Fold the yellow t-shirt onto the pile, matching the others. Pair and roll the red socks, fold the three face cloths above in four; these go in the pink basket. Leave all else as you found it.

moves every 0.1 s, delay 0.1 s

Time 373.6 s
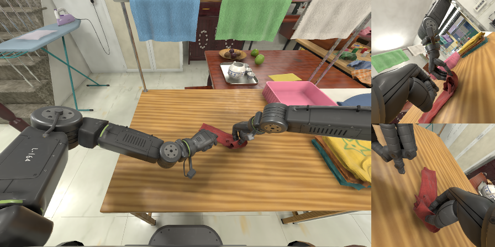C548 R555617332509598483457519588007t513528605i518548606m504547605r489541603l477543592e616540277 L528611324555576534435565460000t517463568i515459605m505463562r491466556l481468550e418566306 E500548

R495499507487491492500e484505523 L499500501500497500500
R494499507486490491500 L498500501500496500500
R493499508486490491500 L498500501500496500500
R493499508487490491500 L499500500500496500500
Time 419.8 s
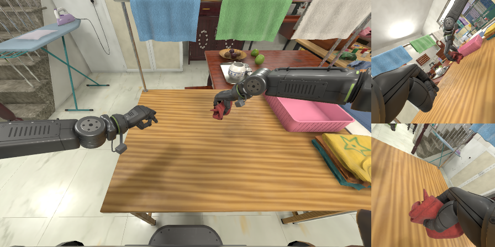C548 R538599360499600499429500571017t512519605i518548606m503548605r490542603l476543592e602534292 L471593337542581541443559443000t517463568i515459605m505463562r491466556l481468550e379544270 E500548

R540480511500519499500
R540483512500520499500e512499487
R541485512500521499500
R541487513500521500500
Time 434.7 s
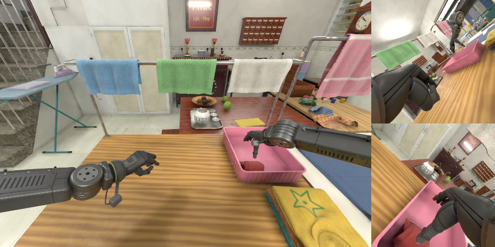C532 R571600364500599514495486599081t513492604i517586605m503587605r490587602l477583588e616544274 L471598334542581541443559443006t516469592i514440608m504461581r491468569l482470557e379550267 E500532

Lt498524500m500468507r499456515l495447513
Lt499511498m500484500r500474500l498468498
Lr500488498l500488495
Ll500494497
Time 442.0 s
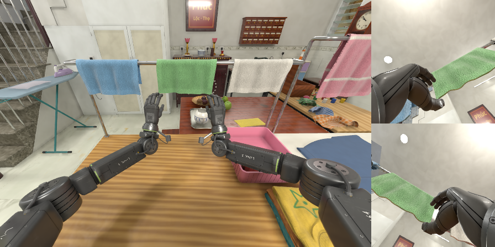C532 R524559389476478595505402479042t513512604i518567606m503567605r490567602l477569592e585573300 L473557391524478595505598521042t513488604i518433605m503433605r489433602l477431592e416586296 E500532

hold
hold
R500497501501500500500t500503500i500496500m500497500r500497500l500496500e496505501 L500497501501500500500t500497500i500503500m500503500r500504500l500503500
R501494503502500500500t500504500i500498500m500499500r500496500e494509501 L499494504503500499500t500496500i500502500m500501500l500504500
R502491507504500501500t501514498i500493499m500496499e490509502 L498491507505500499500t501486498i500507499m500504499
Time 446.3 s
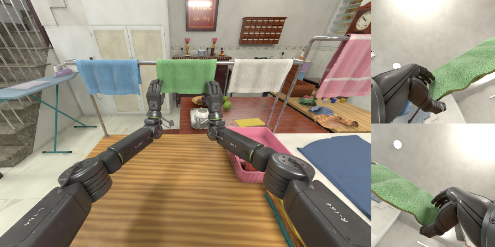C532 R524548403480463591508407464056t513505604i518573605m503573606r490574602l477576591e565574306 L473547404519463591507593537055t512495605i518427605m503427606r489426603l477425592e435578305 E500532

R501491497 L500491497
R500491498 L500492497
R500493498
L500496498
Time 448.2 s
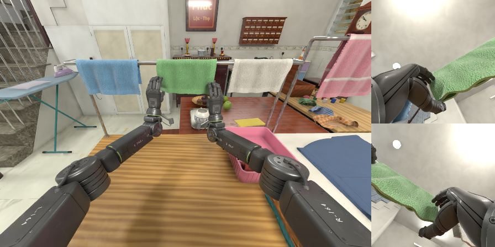C532 R526550403483460590508408461063t513501604i518577605m503577606r490578602l477579590e563575306 L473544404519463591507593537055t512495605i518427605m503427606r489426603l477425592e434577305 E500532

hold
hold
hold
hold
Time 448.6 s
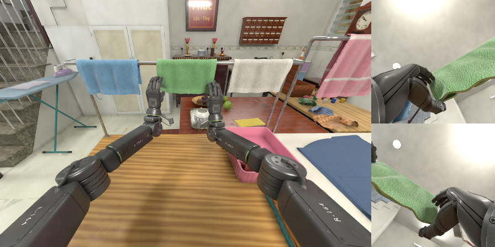C532 R526550404483460590507408461063t513501604i518577605m503577606r490578602l477579590e561575307 L473544404519463591507593537055t512495605i518427605m503427606r489426603l477425592e434577305 E500532

hold
hold
hold
hold
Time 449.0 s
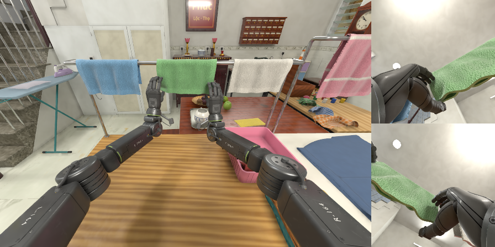C532 R526550404483460590507408461063t513501604i518577605m503577606r490578602l477579590e561575307 L473544404519463591507593537055t512495605i518427605m503427606r489426603l477425592e434577305 E500532

hold
hold
hold
hold
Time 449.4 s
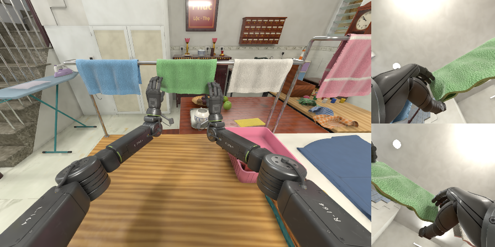C532 R526550404483460590507408461063t513501604i518577605m503577606r490578602l477579590e561575307 L473544404519463591507593537055t512495605i518427605m503427606r489426603l477425592e434577305 E500532

hold
hold
R501497499
R501495499
R500492499499500500500
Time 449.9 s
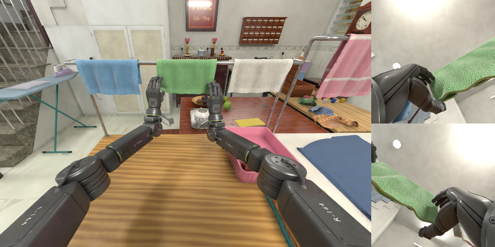C532 R526550404483460590507408461063t513501604i518577605m503577606r490578602l477579590e561575307 L473544404519463591507593537055t512495605i518427605m503427606r489426603l477425592e434577305 E500532

R500490499
R500489498
R500489497
R500489496499500500500
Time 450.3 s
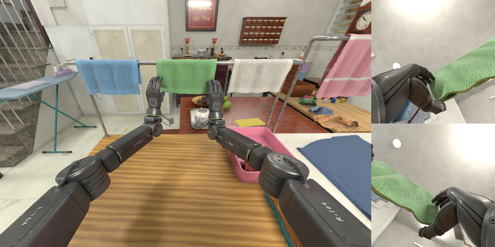C532 R526548404483461591507408462063t513501604i518577605m503577606r490578602l477579590e562574307 L473544404519463591507593537055t512495605i518427605m503427606r489426603l477425592e434577305 E500532

R500489495
R501490494499500500500
R500492494
R500495495499500499500
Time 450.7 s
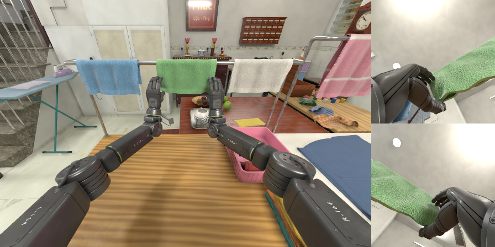C532 R526545403483462591507407463063t513501604i518577605m503577606r490578602l477579590e565573306 L473544404519463591507593537055t512495605i518427605m503427606r489426603l477425592e434577305 E500532

hold
hold
hold
hold
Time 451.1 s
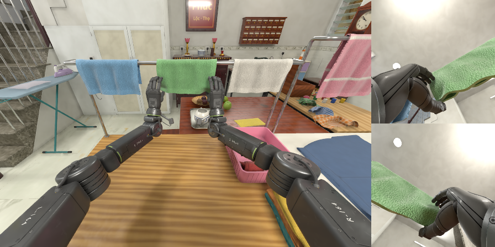C532 R526544403483463591507407464063t513501604i518577605m503577606r490578602l477579590e567573306 L473544404519463591507593537055t512495605i518427605m503427606r489426603l477425592e434577305 E500532

R500500496 L500500498t500497500i500504500m500503500r500502500l500502500
R500501495 L500501498t500495500i500506500m500505500r500504500l500504500
R500502494501499501500 L500502498i500506500m500505500l500503500
R500502495 L500502498499500500500t500496500i500506500m500505500r500505500l499500499
R500502495 L500503498t500496500i500505500m500505500r500505500l499498498
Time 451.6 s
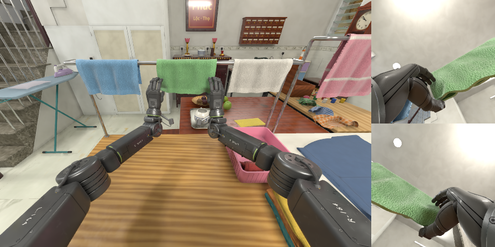C532 R526545402482463591507407463063t513501604i518577605m503577606r490578602l477579590e568573306 L473544404519463591507593537046t512490605i518432605m503431606r489430603l478432593e434577305 E500532

R500501494501500500500 Lt500496500i500505500m500506500r500505500
R500501494501500500500 L500503498t500496500i500504500m500506500r500505500l500494498
R500500494 L500503498t500496500i500504500m500506500r500506500
R500500494501500500500 L500503498499500500500t500496500i500504500m500506500r500506500l500496500
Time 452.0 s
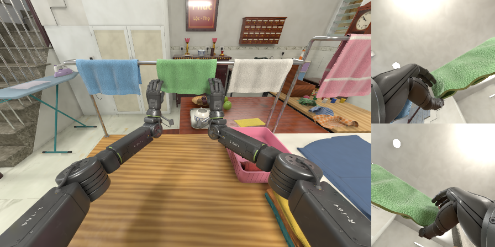C532 R526545401482462591508408462063t513501604i518577605m503577606r490578602l477579590e569574306 L473545404519463591507593536035t512486605i517438605m503438606r489436603l477427592e434577305 E500532

R500500494501500500500 L500503498t500496500i500504500m500506500r500506500
R500499494 L500502498t500495500i500504500m500506500r500506500
R500499494 L499503498t500495500i500504500m500506500r500506500
R500499494501500500500 L499503499t500495500i500504500m500506500r500506500
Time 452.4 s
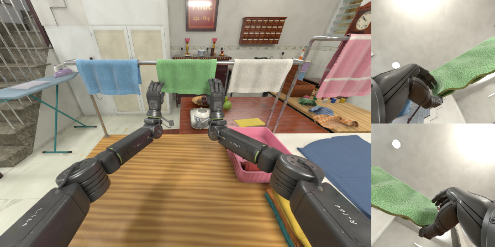C532 R526545399482461590508408462063t513501604i518577605m503577606r490578602l477579590e570574305 L473547404519464591508593535024t512481605i517443605m503446606r489444603l477425592e434578305 E500532

R500499494 L500503499t500495500i500504500m500506500r500506500
R500498494 L500502498499500500500t500495499i500504500m500506499r500506500
R500498494 L500502498t500495499i500504500m500506499r500506499
R500497494501500500500 L500502498t500496500i500504500m500506500r500506499
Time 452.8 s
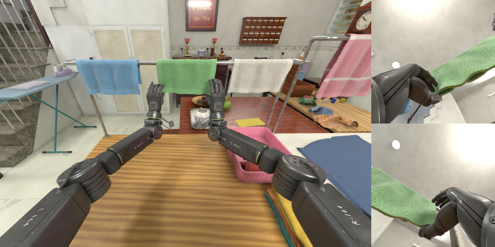C532 R526545398482460590508408461063t513501604i518577605m503577606r490578602l477579590e571574305 L473548404519465592507594535012t513475604i517448605m503453605r490451603l477425592e434578305 E500532

R500497494 L500503498i500505500m500505500r500506500
R500497494 L500503498t500497500i500505500m500505500r500505500
R500497494501500501500 L500503498499500500500t500496500i500505500m500505500r500505500
Lt500495500i500505500r500505500
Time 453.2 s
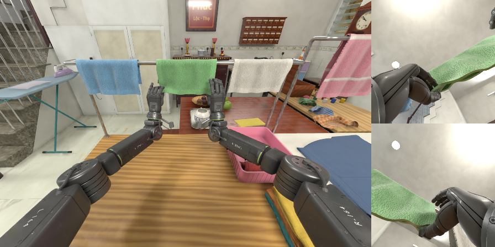C532 R526545397482460590508408461063t513501604i518577605m503577606r490578602l477579590e572575305 L473549404519465592507594534004t513472605i517454605m503459606r490458602l477425592e434579305 E500532

Li500505500
Lt500493500i500506499
R500499498 Lt500492499i500506498
Lt500490497m501505497
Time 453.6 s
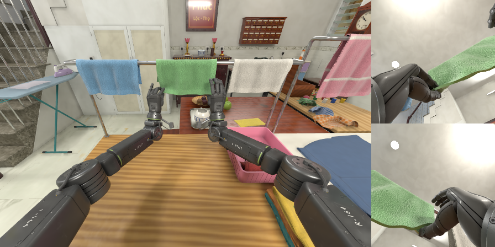C532 R526544396483459590508409460063t513501604i518577605m503577606r490578602l477579590e573575304 L473550404519466592508594533001t513471606i518457606m503459607r490462602l477425592e434579305 E500532

Lt502478491i498512495m501508495
Lt504467483i497518491m502512493l500501500
Lt504465481i498520490m502512493
Ll500501500
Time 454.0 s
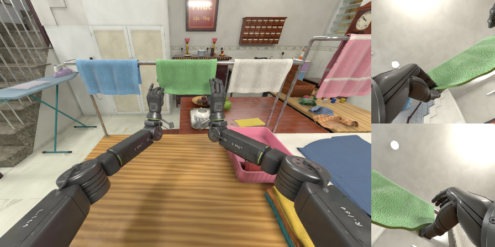C532 R526544396483459590508409460063t513501604i518577605m503577606r490578602l477579590e573575304 L473550404519466592507594533000t513469605i517457606m502460606r490462602l477426592e434579305 E500532

Ll500502500
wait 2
Ll500501500
Ll500501500
Ll500501500
Ll500501500
Ll500501500
Rt500505500i500495500m500495500r500495500l500496501 Ll500501500
R500500499 Ll500501500
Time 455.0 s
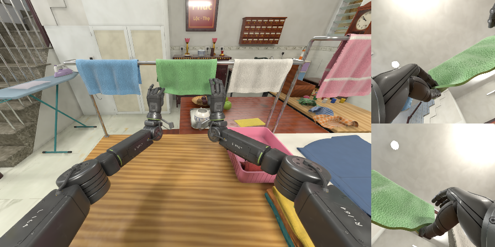C532 R526544396483459590508409460063t513501604i518577605m503577606r490578602l477579590e573575304 L473550404519466592507594533000t514469605i519457606m503461606r490462602l477430592e434579305 E500532

R500502500t500505500i500495500m500495500r500495500l500496501 Ll500501500
R500502500499500499500t500505500i500495500m500495500r500495500l500494500 Ll500501500
R500503500t500505500i500495500m500495500r500495500
R500502500i500495500m500495500r500495500l500495500 Ll500501500
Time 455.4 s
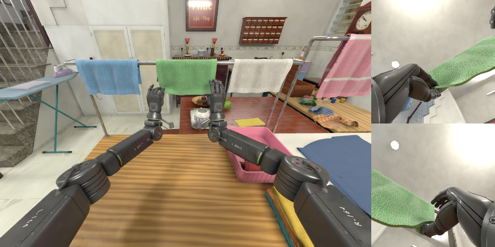C532 R526545396483459590508409460052t513507605i518571605m503571606r490572602l477573592e572575304 L473550404519466592507594533000t514469605i519457606m503461606r490462602l477431592e434579305 E500532

R500503501t500504500i500495500m500495500r500495500l500495500
Rt500504500i500495500m500494500r500495500l500494500 Ll500501500
R499503501t500504500i500495500m500494500r500495500l500495500
R499502500499500500500t500504500i500495500m500494500r500495500l500495500 Ll500501500
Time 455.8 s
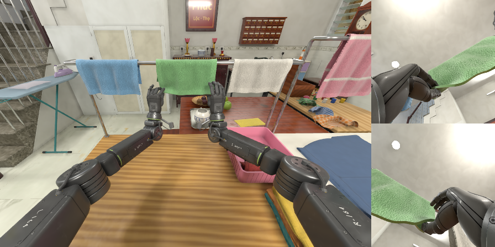C532 R526546397482460590508408461040t513512605i517565605m503564606r490566602l477565592e572575305 L473550404519466592507594533000t514469605i519457606m503461606r490462602l477432592e434579305 E500532

R499503500t500504500i500495500m500494500r500495500l500495500
R500502500t500504500i500495500m500494500r500495500l500495500 Ll500501500
R500502500t500505500i500495500m500494500r500495500l500495500
R500502500t500505500i500495500m500494500r500495500l500495500 Ll500501500
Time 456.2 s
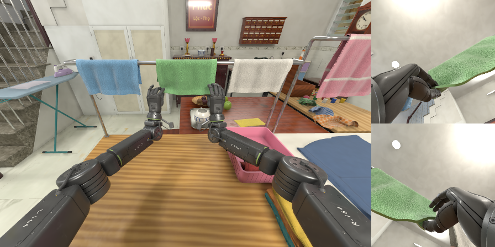C532 R526547398482461590508408462029t513516605i517558605m503557606r490559602l477559592e571575305 L473550404519466592507594533000t514469605i519457606m503461606r490462602l477433592e434579305 E500532

R500502501t500505500i500495500m500494500r500495500l500495500
R500503501499500500500t500505500i500495500m500494500r500495500l500495500 Ll500501500
Rt500505500i500495500m500494500r500495500l500495500 Ll500501500
R500503500t500505500i500495500m500494499r500495500l500495500
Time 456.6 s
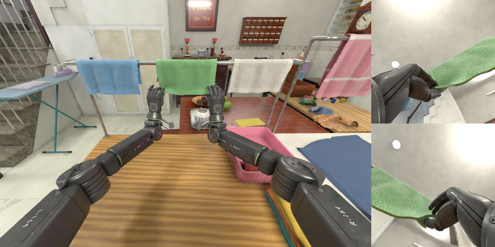C532 R525548398482461590508408462016t513522605i517552605m503550606r490553602l477553592e570576305 L473550404519466592507594533000t514469605i519457606m503461606r490462602l477434592e434579305 E500532

R500502500t500505500i500495500m500494499r500495500l500495500 Ll500501500
R499503500500500499500t499505500i500494500m500494500r500495500l500495500
R499502501t499505500i500494500m500495500r500495500l500495500 Ll500501500
R499503501499500499500t500506500i500494499m500495500r500495500l500495500 Ll501502500
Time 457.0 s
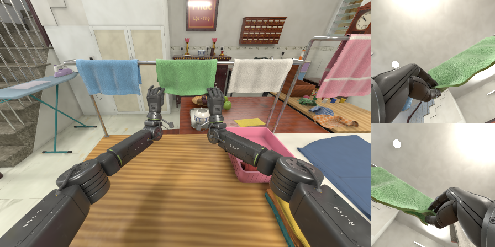C532 R525549399482462591508408463004t513528605i517546606m503543605r490547602l477547592e570576305 L473550404519466592507594533000t514469605i519457606m503461606r490462602l476435592e434579305 E500532

Rt500507499i500493498r500495500l500495500
Ri500495499m500498499r500494500
Rt501517494i499491496m501493496 Ll500501500
Rt503529487i498485493m501490494
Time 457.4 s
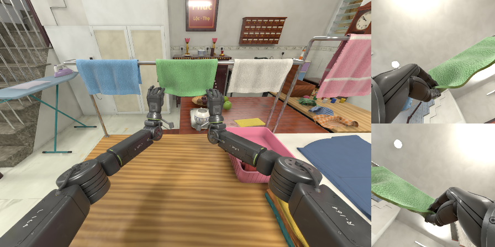C532 R525550400482463591507407463002t513528606i518543606m503542607r490541603l476541592e569576305 L473550404519466592507594533000t514469605i519457606m503461606r490462602l477437592e434579305 E500532

Rt505537481i498481491m502487493
Ll500501500
hold
Rt505537481 Ll500501500
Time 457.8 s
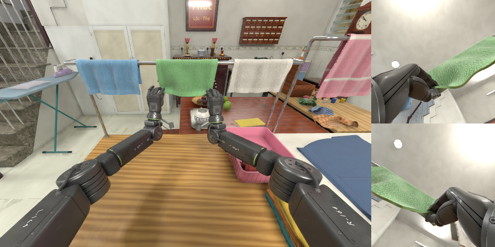C532 R525550400482463591507407463001t512528605i517541605m502542607r490538602l476540592e569576305 L473550404519466592507594533000t514469605i519457606m503461606r490462602l477438592e434579305 E500532

Ll500501500
hold
Ri498481490 Ll500501500
R501498496499500500500 L500498495499500500500l500502500
R501496492497500500500 L499497490497500501500
R502494486493500499500 L498495481495500501500
R502491479490499498500 L498492472492500502500l500502500
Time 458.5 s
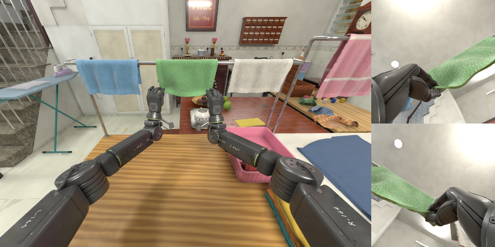C532 R525550399482464591507407464001t512529605i518542605m501543608r490538602l476540592e570576304 L473549403519467592507594532000t514469605i519457606m503461606r490462602l477440592e432579304 E500532

R502489474487499498500 L498491465490500503500
R502488470486499497500e542495484 L498489461488500503500l500502500
R502489469485499497500e539493484 L498490461487500504500l500502500
R501490468484499496500e537491483 L499490462485501504500l500502500
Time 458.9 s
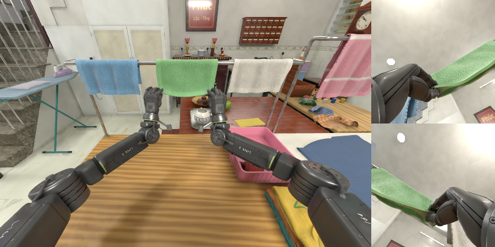C532 R526548393481476595505403476001t512529605i518542605m501543608r490538602l476540592e583576301 L472548395519477595505597522000t514469605i519457606m503461606r490462602l477442592e419583299 E500532

R500490468483499496500e534489483 L499491463484501504500l500502500
R500490468481499496500 L500490464482501504500l500502500
R499490467480499496500 L500491465481501505500l500502500
R498491467479499496500 L501491466480501505500l500502500
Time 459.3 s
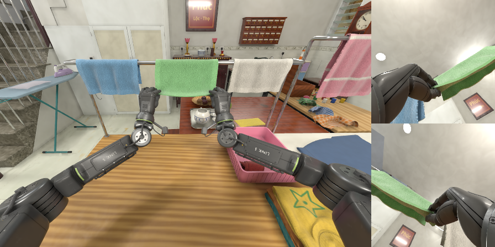C532 R526545384480494598502400494001t512529606i518541605m501542607r490538602l477540592e594572295 L472545384520494598502600506000t514469605i519458606m503461606r490462602l477444592e408584292 E500532

R498493467479499495500 L501492468479501505500l501502499
R498493468479499495500 L501494469479500505500l501502499
R498494469479499495500 L500494470479500505500e479468493
R498495470479500495500 L500496471479500505500t503467482
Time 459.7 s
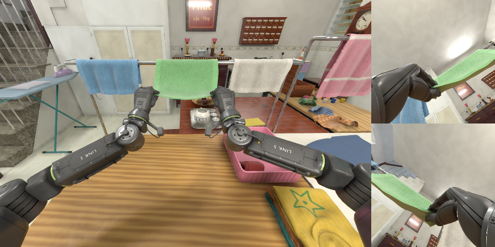C532 R526544374480517597497401516000t513529605i518542605m501542607r490538602l477540592e602567291 L472543374520516597497599484000t514468605i519458606m503461606r490462602l477447591e400578289 E500532

R498497470479500495500i497480490 L499497471478501505500
R498499471479500495500e509472493 L499499471478501505500e489477495
R497501471479500495500 L498501471478500505500e488472494
R497502471478500496500 L498503471478500505500e489473494
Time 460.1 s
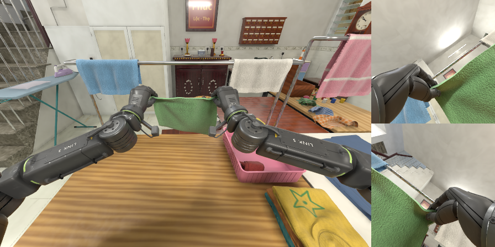C532 R525543365481538590493408537000t514532605i518543606m502540607r490538602l477540592e605559288 L471543365519538590492592463000t514468605i519458605m503461606r490462602l477447591e394569287 E500532

R496504472478500495500 L497504473478500505500e492472495
R496506474478500495500 L497506474478500505500e492476495
R495507477478499495500 L497507477478500505500
R495509480478499495500 L496508480479500505500
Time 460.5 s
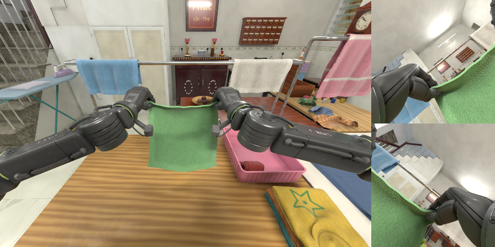C532 R525545357483558579489419557000t514532605i518543606m502540606r490538602l477540592e607551287 L471545357517559579488581443000t514468605i519458605m503461606r490462602l477447591e391561285 E500532

R494511482478500495500 L495510482479500505500
R493514485479500495500e492483505 L494514485479500504500e498484496
R491518487479500496500e491480505 L493519487478500504500e497483495
R490524489479500496500e490479505 L492524489478500504500e496482493
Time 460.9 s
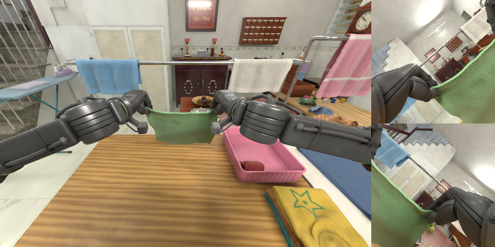C532 R523549351487576564484435574000t514532605i518543606m502539606r490538602l477540592e605546288 L469549351513575564484566426000t514468605i519458606m503461606r490462602l477447591e390556284 E500532

R489529491478500496500e488478505 L490529491478500505500e495482492
R488534493478500495500e486476505 L489533492479500505500e494482491
R488533494480500496500e485476505 L489533494481500504500e495485492
R489530496484500496500e485478505 L489529496483500503500
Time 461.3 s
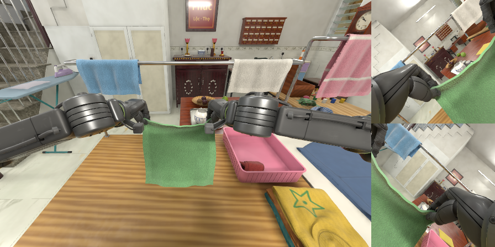C532 R520558348490589545482454587000t514532605i518543606m502539606r490538602l477540592e602540289 L466558348509589545481546413000t514468605i519458606m503461606r490462602l477447591e389550282 E500532

R493522497488500497500e489484503 L492522498488500502500
R496513498e493490502 L495513498493500502500
hold
L500501499
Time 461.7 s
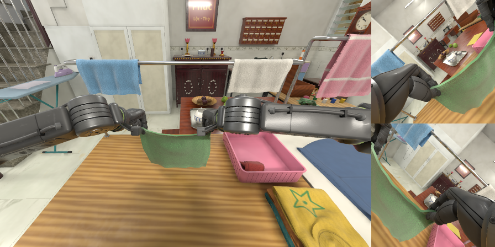C532 R517566346493595531480468593000t514532605i518543606m502539606r490538602l477540592e598534290 L463566347507595532480532407000t514468605i519458606m503461606r490462602l477447591e388548280 E500532

hold
hold
hold
hold
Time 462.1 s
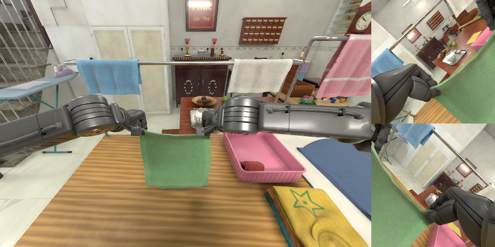C532 R517567346493595530480469593000t514532605i518543606m502539606r490538602l477540592e598533290 L463567347506595531480531407000t514468605i519458606m503461606r490462602l477447591e388548280 E500532

R500500500
L501500500
hold
hold
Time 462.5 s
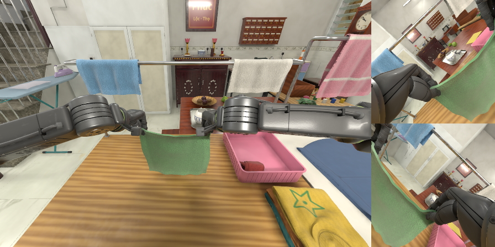C532 R517567346494595530480469593000t514532605i518543606m502539606r490538602l477540592e598533290 L463567347506595531480531407000t514468605i519458606m503461606r490462602l477447591e388548281 E500532

hold
hold
hold
hold
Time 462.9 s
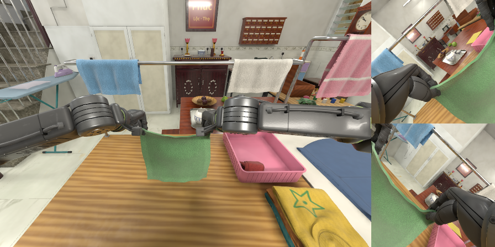C532 R517567347494595530480469593000t514532605i518543606m502539606r490538602l477540592e598533290 L463567347506595531480531407000t514468605i519458606m503461606r490462602l477447591e388548281 E500532

hold
hold
hold
hold
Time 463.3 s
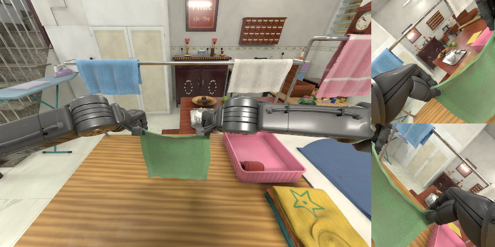C532 R517567347494595530480469593000t514532605i518543606m502539606r490538602l477540592e598533290 L463567347506595531480531407000t514468605i519458606m503461606r490462602l477447591e388548281 E500532

hold
hold
hold
hold
